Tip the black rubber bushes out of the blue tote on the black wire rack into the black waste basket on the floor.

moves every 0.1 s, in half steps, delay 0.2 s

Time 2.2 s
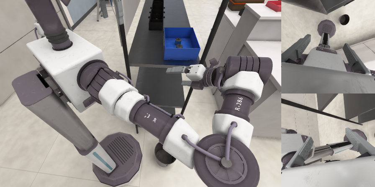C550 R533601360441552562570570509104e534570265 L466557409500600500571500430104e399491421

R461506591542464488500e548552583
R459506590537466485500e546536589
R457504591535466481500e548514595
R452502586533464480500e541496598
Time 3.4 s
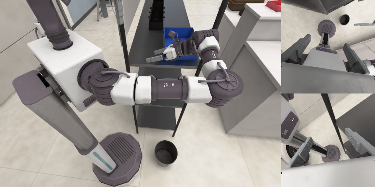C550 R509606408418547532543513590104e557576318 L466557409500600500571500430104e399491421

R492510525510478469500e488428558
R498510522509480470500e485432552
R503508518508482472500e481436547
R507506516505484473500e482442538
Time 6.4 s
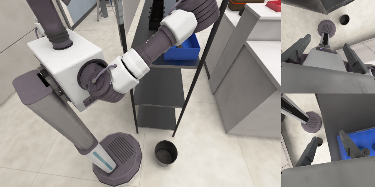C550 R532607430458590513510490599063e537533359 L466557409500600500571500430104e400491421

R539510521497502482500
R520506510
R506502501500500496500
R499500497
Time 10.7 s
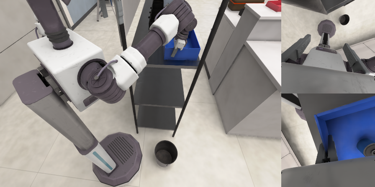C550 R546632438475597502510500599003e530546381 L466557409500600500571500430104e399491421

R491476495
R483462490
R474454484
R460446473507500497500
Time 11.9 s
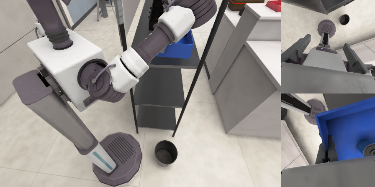C550 R523611419473596501518504598003e536530356 L466557409500600500571500430104e399491421

R426460410501520503500e517494407
R432466405500524504500e518502401
R442474399501526505500e518512394
R457486394500530507500e519524385
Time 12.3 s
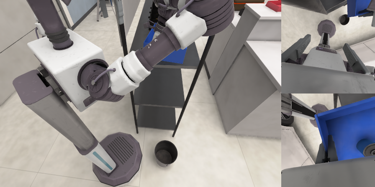C550 R509604402471596502529507595003e540528339 L466557409500600500571500430104e399491420

R473496390500534507500e516536374
R495510396500536507500e513550372
R514522403500538507500e506564370
R532534412500538507500e500576376
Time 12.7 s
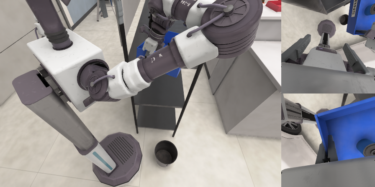C550 R500601381467594506548511587003e544532317 L466557409500600500571500430104e400491421

R546540420500538507500e494584384
R554540435501534505500e488580401
R554538446501530503500
R543530463500520500500
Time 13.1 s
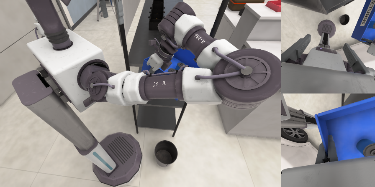C550 R506607363462591514568518571003e545547292 L466557409500600500571500430104e400491421

R532522475501514498500
R516510489
R505502496501504494500
hold
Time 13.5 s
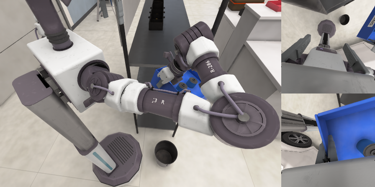C550 R515614355460589520577522560003e543559280 L466557409500600500571500430104e399491421

R497496501502500492500
R499496502503500490500
hold
R498494499502500492500
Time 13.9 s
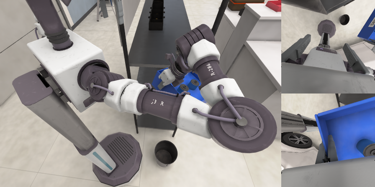C550 R516615354460589520579522558003e543560279 L466557409500600500571500430104e399491421

hold
hold
R497498501 L493502500
R497504501502500492500 L494506499e504506500
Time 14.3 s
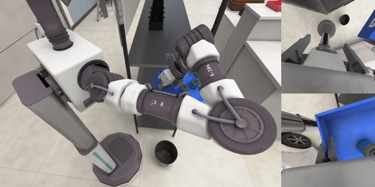C550 R516615354461590521579520558003e542560279 L466557409500600500571500430104e399491421

R497512501e501512503 L496514500e504514498
R500520500e501520503 L496522500e505524496
R500526500e501528503 L496532500e504534498
R500534500e499536502 L496540500e504542500
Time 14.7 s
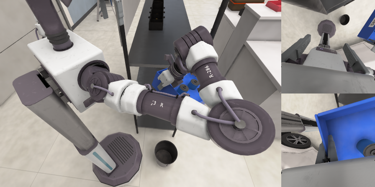C550 R516617354462590521579520558003e542561279 L466559409500600500571500430104e399493421

R497542501e501542503 L496546500e505546503
R497550501e502546501 L496552500e506548509
R497548501e500544500 L496550500e506546506
R498540499e500542500 L493544500e503544502
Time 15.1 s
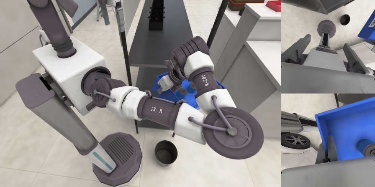C550 R516624354462590521579520558003e543568279 L466567409500600500571500430104e400500421

R500536500e499540502 L494540499e503544499
R498538499e499540502 L494542499e504544498
R498540499e501540503 L496544500e505544499
R498538499e501540503 L496542500e504544498
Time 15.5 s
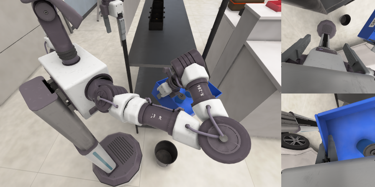C550 R516634354462590521579520558003e543578279 L466576409500600500571500430104e400509423

R499540502e501540503 L496542500e504544500
R499538502e499540502 L496542500e503544499
R498536499e499540502 L495542501e504544498
R498536499e499540502 L495540501e502544497
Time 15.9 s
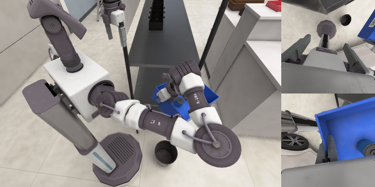C550 R516642354462590521579520558003e543586279 L466584409500600500571500430104e400518422

R498540499e499542502 L496544500e504544500
R499538502e501538503 L496540500e504542498
R500536500e501538503 L496540500e504542498
R500536500e499538502 L496538500e504542498
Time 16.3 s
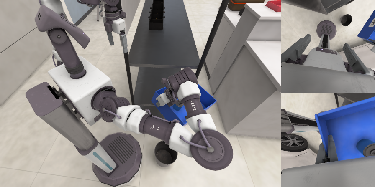C550 R516652354462590521579520558003e543595279 L466594409500600500571500430104e400526422

R498538499e500540500 L496542500e504544500
R497536501e499538502 L496542500e504544498
R497540501e501540503 L496544500e504546500
R500538500e501540503 L496542500e504544498
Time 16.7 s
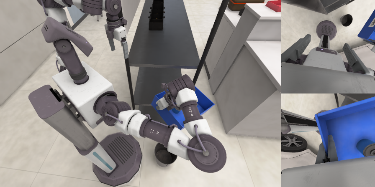C550 R516660354462590521579520558003e543603279 L466602409500600500571500430104e400535422

R500538500e501540503 L496540500e504544498
R500538500e499540502 L496542500e504544498
R498540499e500542500 L496544500e504546500
R498540499e500542500 L496544500e504546500
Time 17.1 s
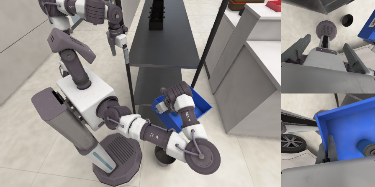C550 R516668354462590521579520558003e543612279 L466610409500600500571500430104e400543422

R500540500e501542503 L496544500e503544499
R499538502e501540503 L496540500e503542499
R500536500e501538503 L496540500e504542498
R498536499e499538502 L496540500e504544498
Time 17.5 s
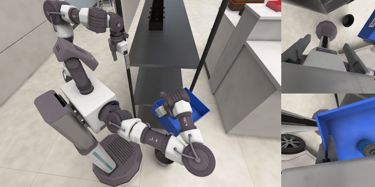C550 R516677354462590521579520558003e543621279 L466620409500600500571500430104e400552422

R500536500e499540502 L496540500e504544498
R498538499e499540502 L496542500e503544499
R500540500e499540502 L496542500e503544499
R500536500e499538502 L496540500e503544495
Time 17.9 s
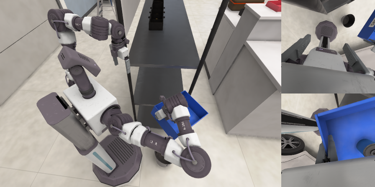C550 R516686354462590521579520558003e543629279 L466628409500600500571500430104e400561422

R499528502e501538503 L496532500e501542487
R497520501e501528503 L496524500e501532487
R498510499 L496514500e502520492
R500502500
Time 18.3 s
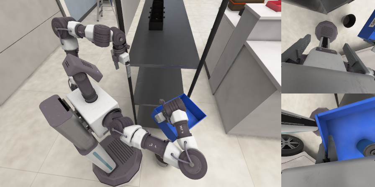C550 R516694354462590521579520558003e543638279 L466636409500600500571500430104e400569421

hold
hold
hold
hold
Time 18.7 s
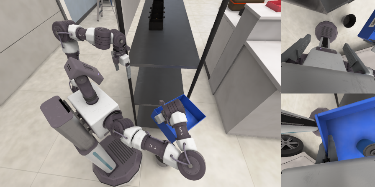C550 R516695354462590522579520558003e542640279 L466638409500600500571500430104e399572420

hold
R500500500 L496504500
R500508500e501508503 L496510500e504512500
R500516500e499518502 L496520500e503522499
R498524499e499526502 L497528501e502530497
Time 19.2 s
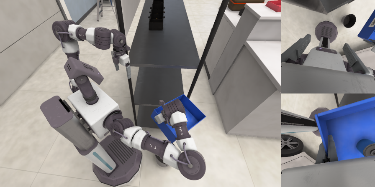C550 R516696354462590521579520558003e542640279 L466638409500600500571500430104e399572421

R500532500e500532500 L497534501e504536498
R500540500e500540500 L496542500e505542503
R500546500e500544500 L496550500e506546509
R500546500e500544500 L496552500e505546510
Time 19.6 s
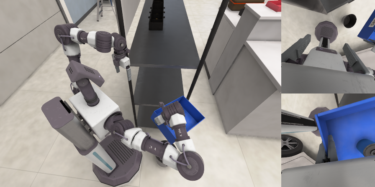C550 R516701354462590521579520558003e542645279 L466643409500600500571500430104e400577421

R498542499e500540500 L496546500e502544504
R500538500e499538502 L496540500e503542499
R500536500e499538502 L496540500e504542498
R499538502e501540503 L496542500e504544500
